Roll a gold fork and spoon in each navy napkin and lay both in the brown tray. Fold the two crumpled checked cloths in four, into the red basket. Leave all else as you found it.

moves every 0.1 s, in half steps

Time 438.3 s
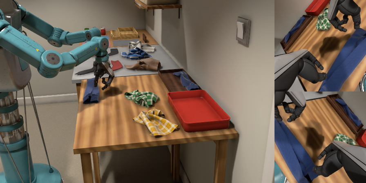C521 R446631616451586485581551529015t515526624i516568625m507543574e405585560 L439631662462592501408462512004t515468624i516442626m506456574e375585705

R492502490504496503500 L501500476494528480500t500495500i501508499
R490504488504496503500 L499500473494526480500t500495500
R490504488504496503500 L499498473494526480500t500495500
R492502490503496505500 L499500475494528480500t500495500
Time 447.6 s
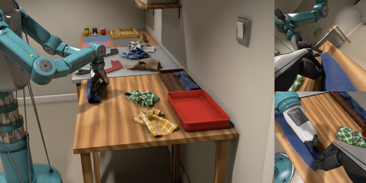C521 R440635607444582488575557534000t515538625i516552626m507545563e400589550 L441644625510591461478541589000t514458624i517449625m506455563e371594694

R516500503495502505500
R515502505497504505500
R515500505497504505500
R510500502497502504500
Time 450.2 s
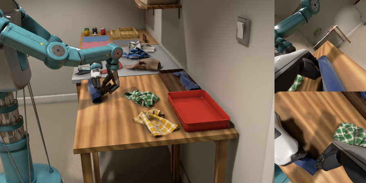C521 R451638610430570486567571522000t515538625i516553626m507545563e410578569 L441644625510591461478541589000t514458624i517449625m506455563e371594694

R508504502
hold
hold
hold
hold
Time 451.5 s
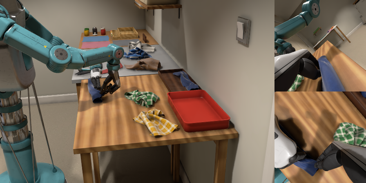C521 R451638610430570485567572521000t515538625i516553626m507545563e413582567 L441644625510591461478541589000t514458624i517449625m506455563e372596698

R473500494 L473502494 B513500500
R471500494e489512473 L471502494 B514500500
R471500494 L469502493 B515500500
R471502494 L469502493 B516500500
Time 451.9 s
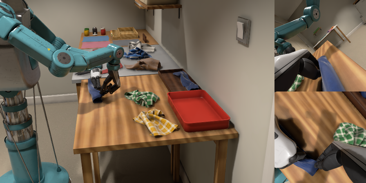C521 R451638610430570485567571521000t515538625i516553626m507545563e416585562 L441644625510591461478540589000t514458624i517449625m506455563e374598702

R469502493 L469502493 B515500500
R471500494 L471502494 B515500500
R471500494 L471502494 B514500500
R475500495 L473502494 B513500500
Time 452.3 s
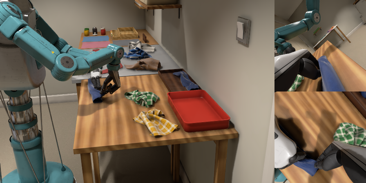C521 R451638610430570485566572521000t515538625i516553626m507545563e419588559 L441644625510591461478541589000t514458624i517449625m506455563e376600706

R475500495 L475502495 B512500500
R478498495 L478502495 B511500500
R482500496 L482502496 B509500501
R486500497 L486502497 B507500501
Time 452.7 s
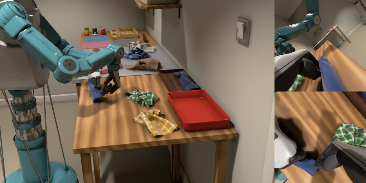C521 R451638611430570485566572521000t515538625i516553626m507545563e422590557 L441644625510591461478541589000t514458624i517449625m506455563e378602709

R488500498 L488502498 B506500500
R492500498 L492502498
B501500500
hold
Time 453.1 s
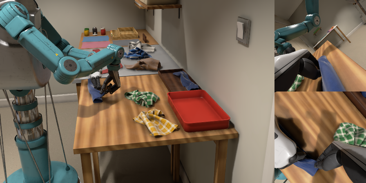C521 R451638610430569485566572521000t515538625i516553626m507545563e423591556 L441644625510591461478541589000t514458624i517449625m506455563e378602710

hold
hold
R502502500 L502502500498500510500
L504502501496500520500
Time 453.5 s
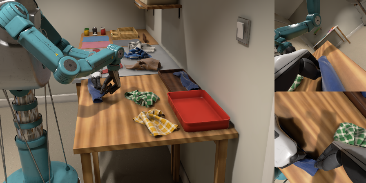C521 R451638610430569485566572521000t515538625i516553626m507545563e423591556 L441644625506591460476540588000t513458624i517449625m506455563e379602709

R502504500 L504502501495500523500
R502504500 L504502501495500523500
R502504500 L506502501495500523500
R504502501 L506502499495500525500
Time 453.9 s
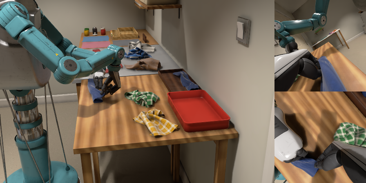C521 R452639611430569485566572521000t515538625i516553626m507545563e423591557 L441644625490589456469539587000t514458624i517449625m506455563e382601707

R504502501 L504502499495500525500
R504504501 L504502501495500523500
R502504500 L504502501495500523500
R502504500 L504502501495500523500
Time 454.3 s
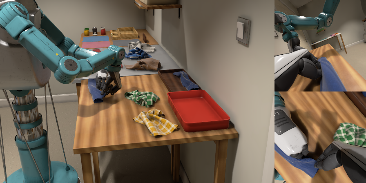C521 R452639611430569485566572522000t515538625i516553626m507545563e423591557 L441644625475585453462536585000t514458624i517449625m506455563e386599704

R502504500 L504504501495500523500
R504504501 L504504501495500523500
L504504499495500523500
R502502500 L504504499495500523500
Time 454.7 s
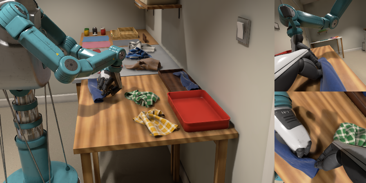C521 R453640611430569485566572521000t515538625i516553626m507545563e423591558 L442644625461577450456532584000t514458624i517449625m506455563e390597699

hold
L500502500
hold
hold
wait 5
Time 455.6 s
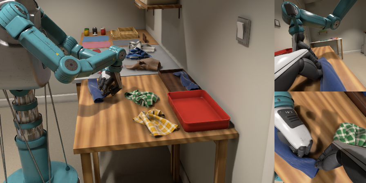C521 R453640611430569485566572521000t515538625i516553626m507545563e423591558 L442644625458575449455531584000t514458624i517449625m506455563e392597697

R498502500 L510496502
L521490507
L529486510500500502500t502492497i502511496
R500502500 L528488512t502495498i502508497
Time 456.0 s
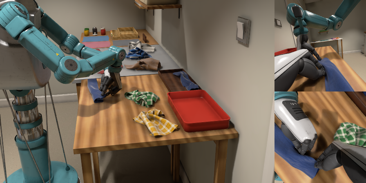C521 R453641611430569485566572521000t515538625i516553626m507545563e423591558 L446642627457575449455531584000t514459624i517449625m506455563e395594696

L518490510504500499500i501507498m500500501
R500502500 L510488510511498498500t502494498i501508497
R500502500 L503488513513496499500t502492498i501509497
R500502500 L501488513513496499500t502491498
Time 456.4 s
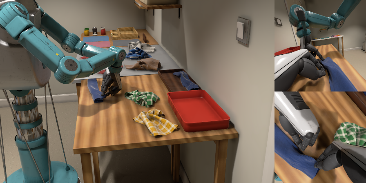C521 R453641611430569485566572521000t515538625i516553626m507545563e423591558 L448640629459579454454525585000t514460624i517450625m506455564e396593698

R500504500 L500488510515498499500t502490497i502510497m500500499
L502486511515498499500
R502502500 L502486511513498499500t501497499i500502499m500500501
R502502500 L499488512513496499500t501496499i500503499m500501503
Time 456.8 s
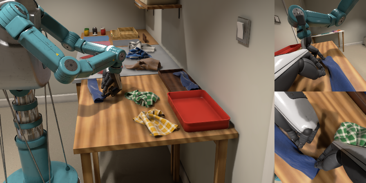C521 R453642611430569485566572521000t515538625i516553626m507545563e423591558 L448637632460584462453517586000t514460624i517449625m506455564e396592703

L500488510513496499500m500501504e503488525
R502502500 L500488510513498499500
L501492506508498500500t501497498
Lm500500501
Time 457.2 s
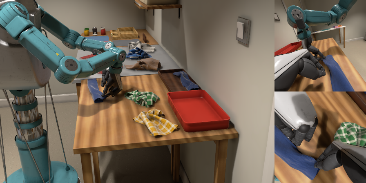C521 R453642611430569485566572521000t515538625i516553626m507545563e423591558 L449635634462586467451511586000t514460624i517449626m506456567e397589708

Li501504499
hold
Ri502487495 L500500502t501497499i500502499
Rt501509497i501493498m500499503 L496496507506496499500t501504500i499494501m500500502
R500498500t501498499i500505500m500498507 L493494515512490501500t501519501i498478502m500500504
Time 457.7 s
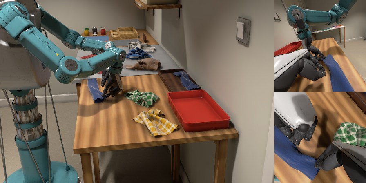C521 R453642611430569485566572521000t515539625i516553626m507545563e423591558 L448635635462587468450509586000t514462624i517450625m506456568e396589709

Rt500490499i499513500m500499507 L492494521514488501500t501525501i498468501m500500506
R500498500t500488499i498516499m500499508 L492494521514488501500t501525500
R500498498m500500506 L492492521515488499500t500515499i499483498
Rt500495500i499506499m500499503 L490492520515488499500
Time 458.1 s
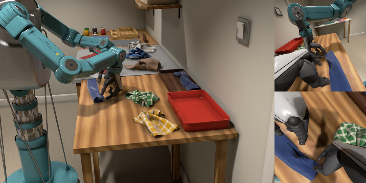C521 R453641611430569485566572521011t515528624i515566625m507543572e423591558 L446634639465590475442500581034t515487624i515419626m506456574e394588715

R500498500m500500502 L490492520514488501500t500502500i500498499
R500498500i500499500 L492494521514488501500
R500498500 L492494519514488501500
L492492519514488501500t500499500i500501500
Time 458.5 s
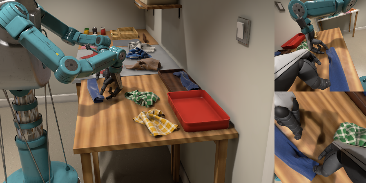C521 R453641611430569485566572521013t515527624i515567625m507543574e423591558 L445632644467592481435492575037t515489624i515417625m506456574e393587720

R500498500 L492492521515488499500
L492494519515488499500
R500498500 L494498511
L497500503504498501500
